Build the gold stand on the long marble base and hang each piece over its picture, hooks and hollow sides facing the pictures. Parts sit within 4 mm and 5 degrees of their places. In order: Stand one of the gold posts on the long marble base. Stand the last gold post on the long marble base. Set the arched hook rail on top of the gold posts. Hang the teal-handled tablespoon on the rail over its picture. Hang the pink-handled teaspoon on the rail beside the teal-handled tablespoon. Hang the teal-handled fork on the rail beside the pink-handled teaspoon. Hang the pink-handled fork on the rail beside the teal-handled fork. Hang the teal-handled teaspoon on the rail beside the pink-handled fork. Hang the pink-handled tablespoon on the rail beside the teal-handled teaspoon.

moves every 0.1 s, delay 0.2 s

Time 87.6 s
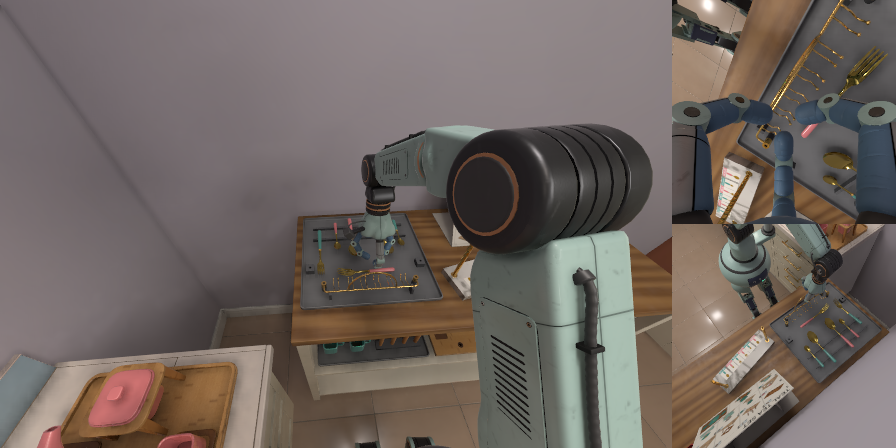C543 R527630348502596472493528596023t500481633i517510633m483510632e543529291 E497544

R503518493500500499500t500499501i501500501m499500501
R501512496t500503499i496498498m504498498
R500507498t500500501i501501501m499500501
hold
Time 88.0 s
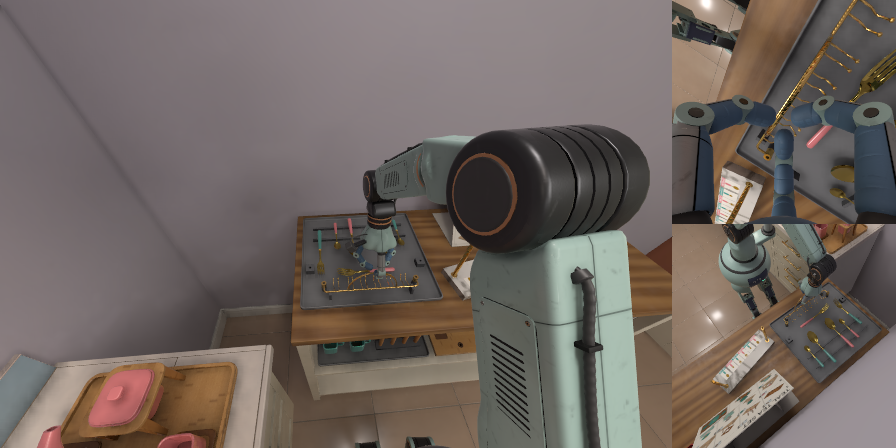C543 R529637345503596472494528596017t500483632i514508632m486508632e543529292 E497544

hold
Rt500505500i497498501m503498501
hold
Rt500505500i496497500m504498500
Rt500505500i495497500m505498500
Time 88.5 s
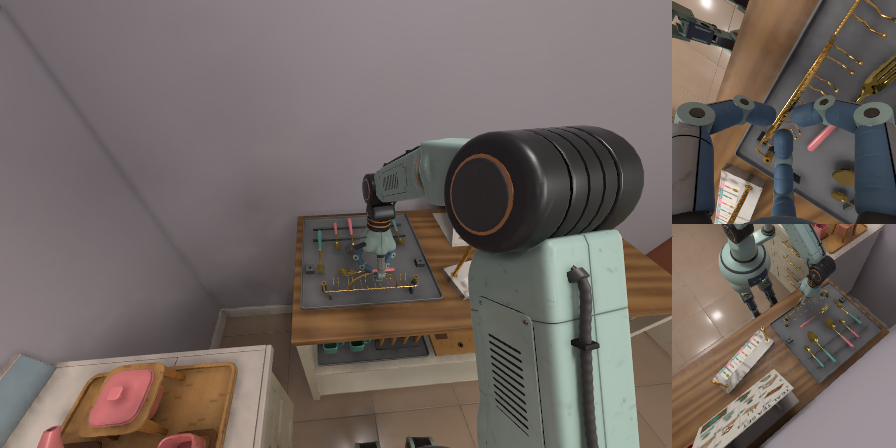C543 R529638345503596472494528596016t500484633i514508632m486508632e543530292 E497544

Rt500499500i495497500m505498500
Rt500499500m504497500
Ri495497499m505497499
Rt500501499i499499499m501499499
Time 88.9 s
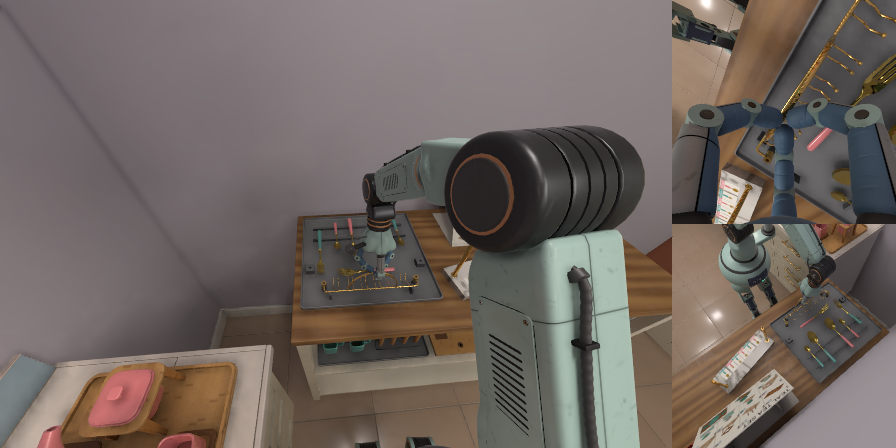C543 R529638345503596473494528596005t500489633i509506633m491506633e543530292 E497544

Rt500505497i495497496m504497496
hold
hold
R500497500
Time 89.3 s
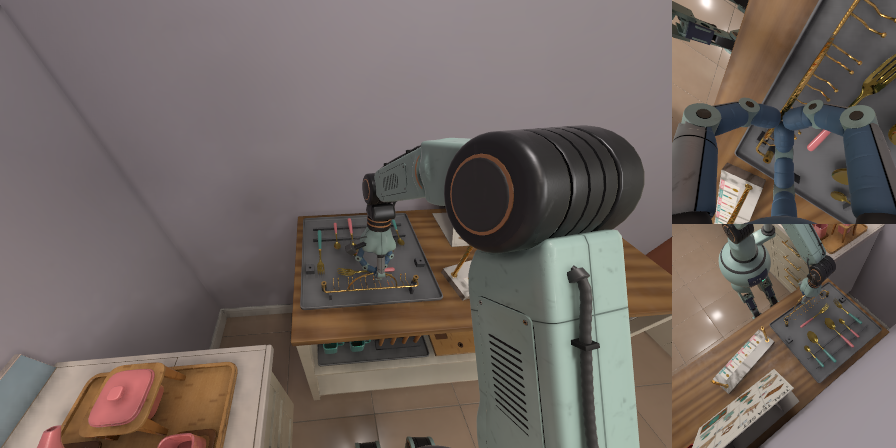C543 R529638345503596472494528596002t500488633i507504633m493504633e543530292 E497544

R500494500
R500490500m505497496
R500487500
R500485500
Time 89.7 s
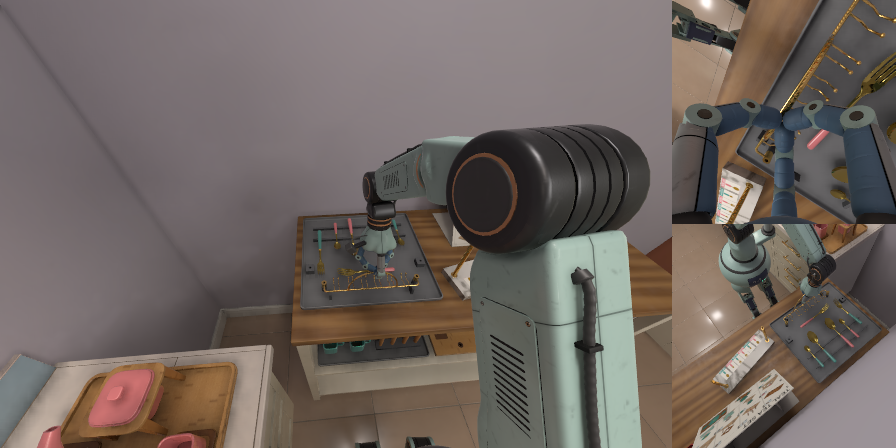C543 R529637345503596473494528596002t500489632i506504633m493505633e543529292 E497544

R500486500
R500490500
R500494500t500505497i494496495m506496495
hold
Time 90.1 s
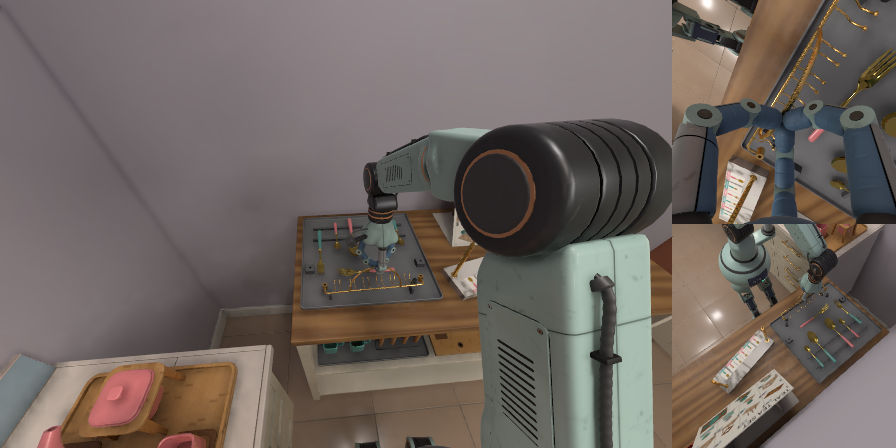C543 R529631345503596473494528596002t500489632i506504633m493505633e544527289 E497544

Rt500506497i493495494m507495494
Rt500506496i492495493m508494493
hold
R501498500500501500500t500507495i491494492m509494492
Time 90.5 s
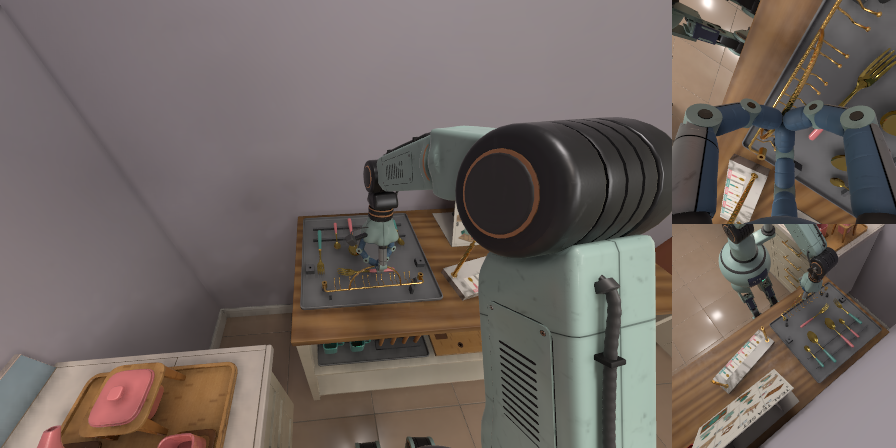C543 R529630345503596473494528596002t500489632i506505633m493505633e544527289 E497544

R507491500500506500500t500508495i490493491m510493491
R515483500501512499500
R526474501501519499500t500509494i489493490m511492490
R533467501500524498500i488492490m512492490
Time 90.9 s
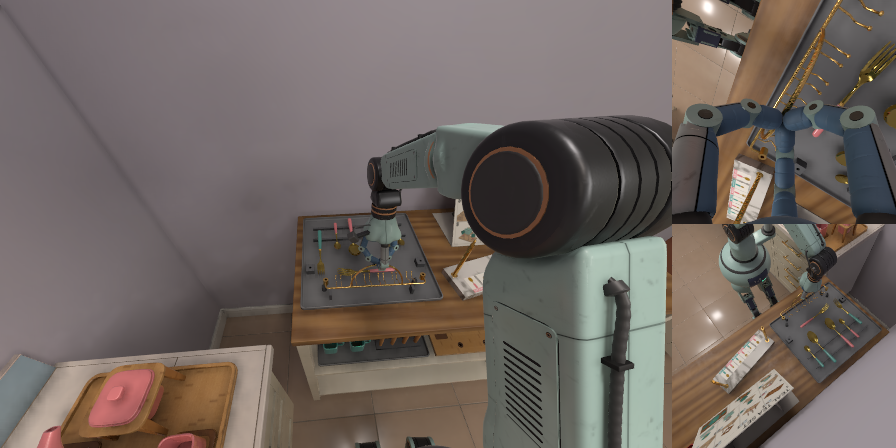C543 R531627345501596473500527596002t500489632i506505633m493505633e545526288 E497544

R536465502500527498500
R536467502501528498500
R536469503501527498500
R535471503500527497500
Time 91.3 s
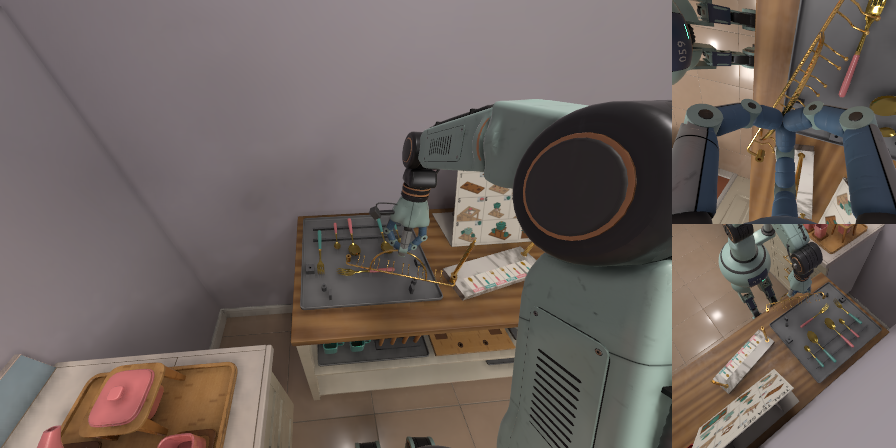C543 R545614346493597475535526590001t500490632i506505633m494505632e551522282 E497544

R535474504500527497500
R535476505501528498500
R535478506501527498500
R535479506500527497500
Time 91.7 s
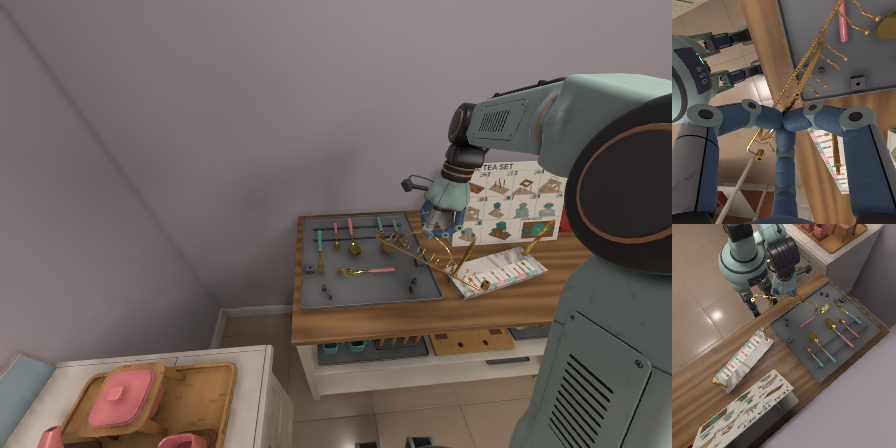C543 R560601347487597480570523568001t500490632i506505633m494505632e557519277 E497544

R534481507500527497500
R533484508501527498500
R534486508501527498500
R534488508501528498500
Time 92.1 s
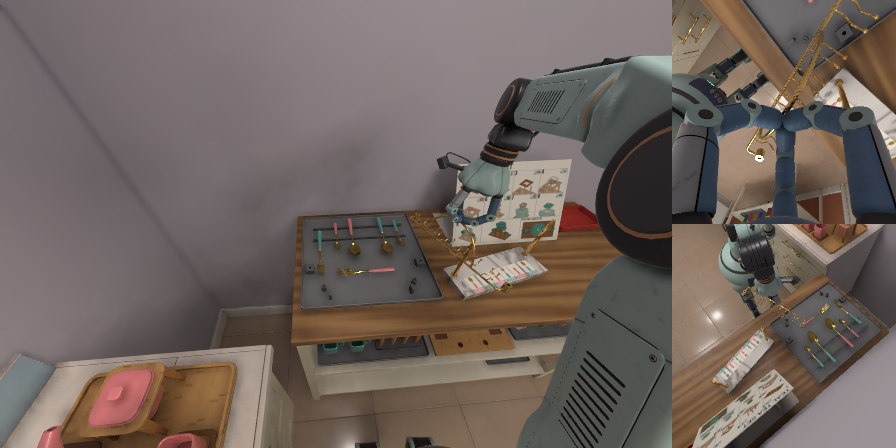C543 R574593350483598486590521538001t500490632i506505633m494505632e562519276 E497544

R533490510501528498500
R533491510500527497500
R532493511500527497500
R532495512501527497500
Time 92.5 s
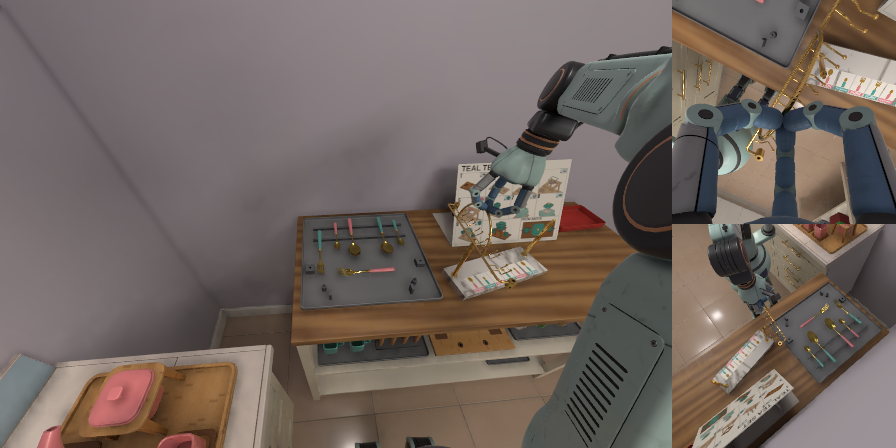C543 R590588355482598496598518492001t500490632i506505633m494505632e567520278 E497544

R532498512501527498500
R531500512501527498500
R531502514501527497500
R531503515501527497500
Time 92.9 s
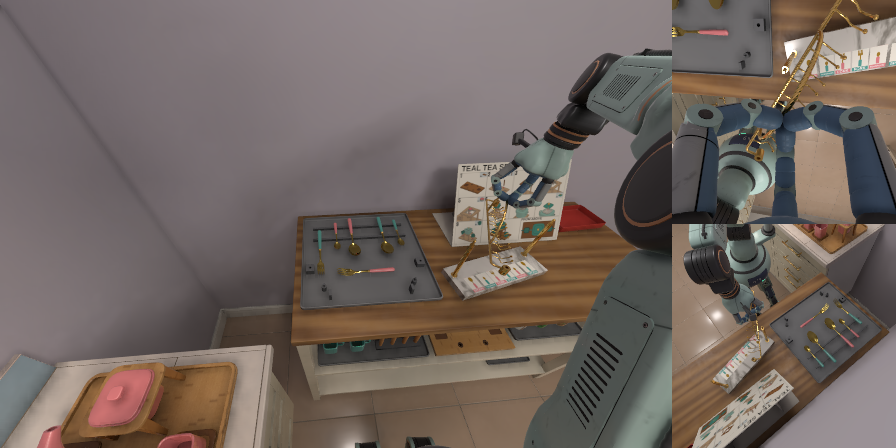C543 R605586361485599503587515453001t500490632i506505633m494505632e573524281 E497544

R531505515501527498500
R532507515501528498500
R531509516501527497500
R528510516501525497500
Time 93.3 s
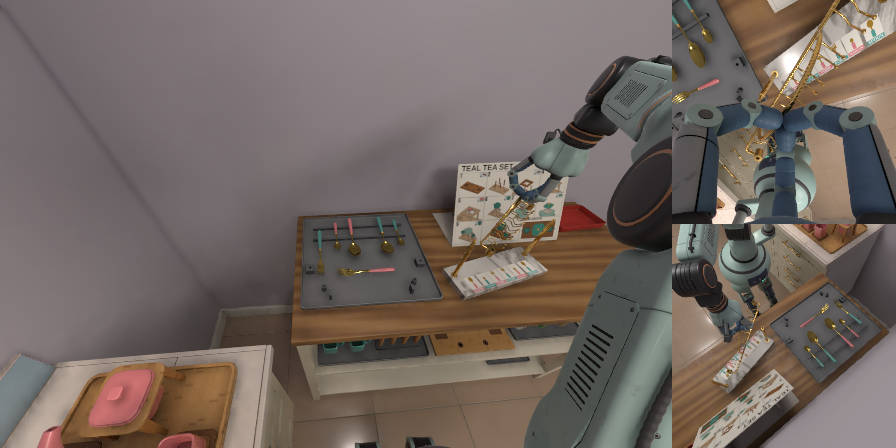C543 R619588367491599509560513421001t500490632i506505633m494505632e580529286 E497544

R521509513501520498500
R514507509501513499500
R506503504500506499500
R501500501500502499500
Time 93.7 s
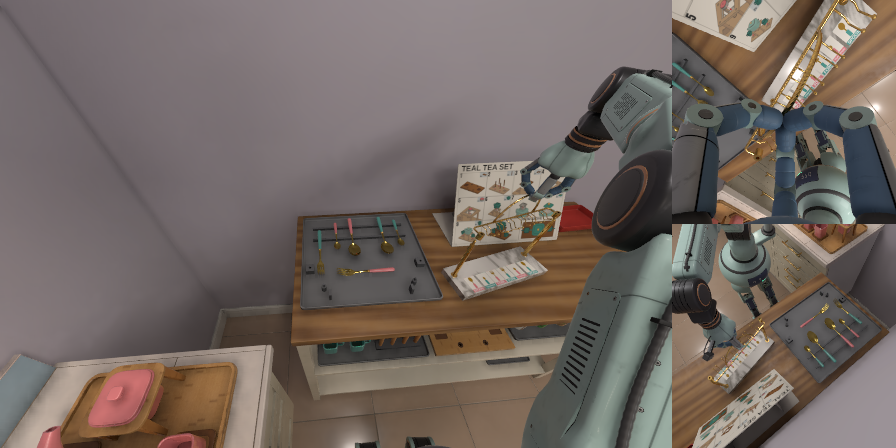C543 R629592374497599512531513406001t500490632i506505633m494505632e585536292 E497544

hold
hold
R499502500501499499500
R499504501501498497500
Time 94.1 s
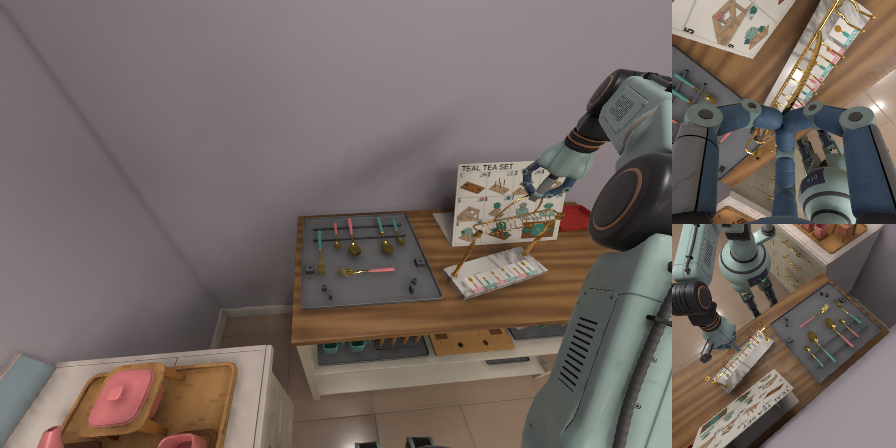C543 R631592375499599513528512405001t500490632i506505633m494505632e586537293 E497544

R499502501
hold
hold
hold
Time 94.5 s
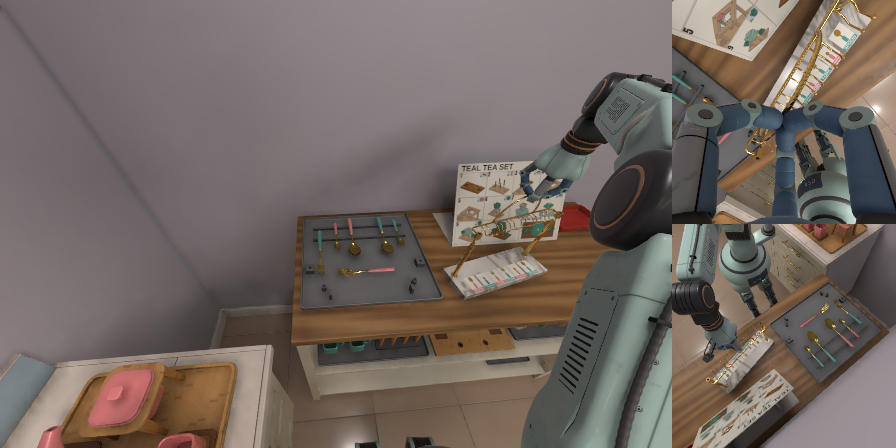C543 R630593375501599514530513405001t500490632i506505633m494505632e585536292 E497544

hold
R500503500
R500506500
R500507500
R500506500499499500500
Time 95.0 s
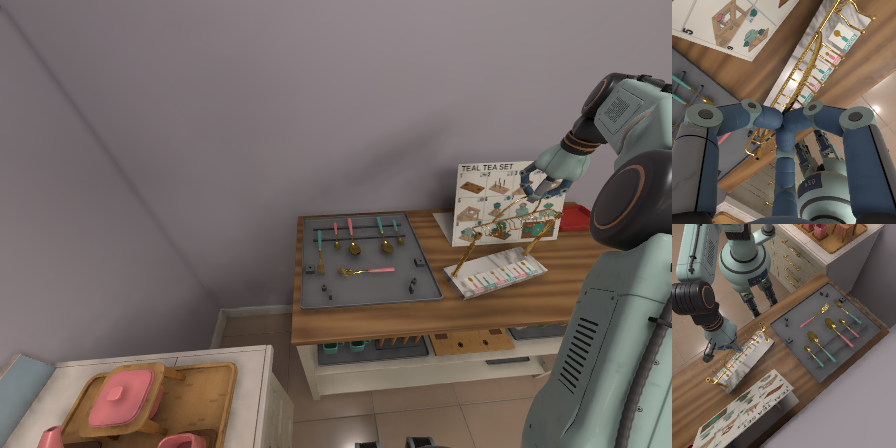C543 R630594375501599514530513405001t500490632i506505633m494505632e585536292 E497544

R499506501
R499507502499500499500
R500507501
R500507501498500500500
